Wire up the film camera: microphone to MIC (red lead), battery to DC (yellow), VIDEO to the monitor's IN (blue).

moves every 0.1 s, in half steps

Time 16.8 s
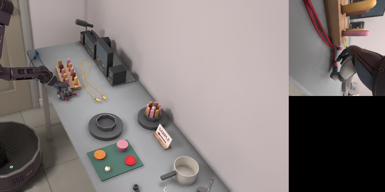C540 R427822610536574444584500554009t514524590i515554591m505537562r492534555l482533550e341762587

R501514503t500504501i500497501
R503506504i500496501
R503504504i501496500
Rt501503500i501495500
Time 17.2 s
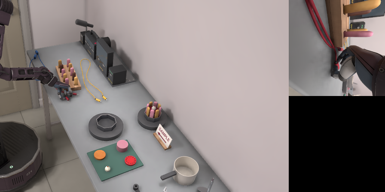C540 R428822611536574444584499554004t514527590i515551591m505537562r492534556l482533550e341763588

Ri501495500
Rt500497500
R497504501499500502500t501499499i500499499
Rt501502498i501497498m500500498r500500498l500500498
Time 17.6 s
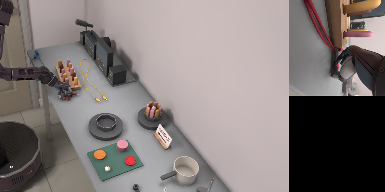C540 R428822611536574444584499554005t514526590i515549591m505537562r492534556l482533550e342763588

Rt501506497i501495497m500500497
Rr500500497l501500498
Rt501505498i501494498m500500497l501501498
R497496501t501507498i501493497m500500497r500500498
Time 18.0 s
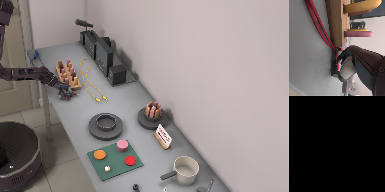C540 R428822611536574444584500554003t515528589i516549590m505537559r492534553l482534548e342763588

R496470500499498502500t501508498i502492497r500500498l500500498
R492438498497494501500t501508497m500500497r500500498l500500498
R480408499496484500500t500506498i501493497r500500498
R466402509493474501500t500504498i499494497m500500498r500500498l500500498
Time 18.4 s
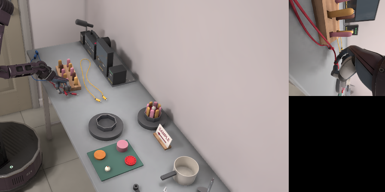C540 R426809610540574445580501560002t515528590i516549592m505537555r492534550l482534546e341758581

R452418540492466503500t500505498m500500498r500500498
R442444571490464502500t501507497i501492496r500500498l500501498
R442472594492466503500t501508496i502492495m500501498r500501498e502496496
R444490604492468503500t501509496i502491495
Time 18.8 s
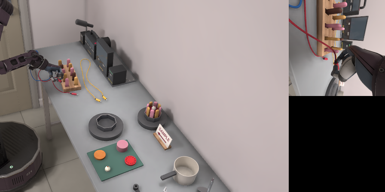C540 R415799624551571452564506577003t515528590i516548591m505537553r492534548l482535544e339751575

R444498606492468503500l500501499
R444502606492470503500t501510496i501490494r500501499
R443502608492470503500t501508497i501491495
R445502605494470503500t501507497i501492496
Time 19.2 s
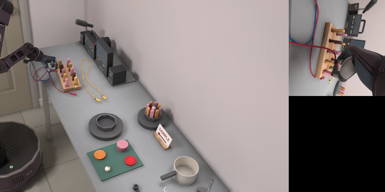C540 R404800645559569459547512588003t515528590i515548592m505538553r492535547l482535543e340758582

R444502606495470502500t500504499i501495498r499501500
R445502605495470502500t500505498i501495497
R447502605492470503500
R452502606492468503500i501494497
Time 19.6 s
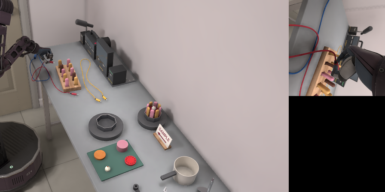C540 R394800666566568469527517595003t514527590i515548592m505538553r491536547l482535543e341766593

R465506610492468503500t501507497i502493496
R484508613492466503500t501508497i502492496
R510512614492466503500t501509497i502491495
R534516608494466503500t501509496i501490494
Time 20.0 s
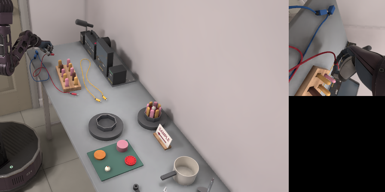C540 R392802689571567480505523597002t514528590i517548592m505538553r491536547l482535543e348774609

R554518600494466503500t501510496
R564518594494468503500
R570520591494470503500
R570520591494470503500
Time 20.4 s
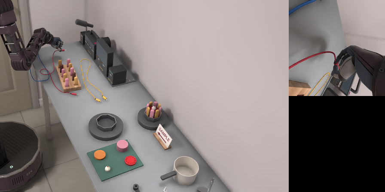C540 R405806708573568493484528595002t514528590i517548592m505538553r491536547l482535543e366775623

R570518591494470503500
R570518591494470503500
R572520592494470503500
R569518588495470502500
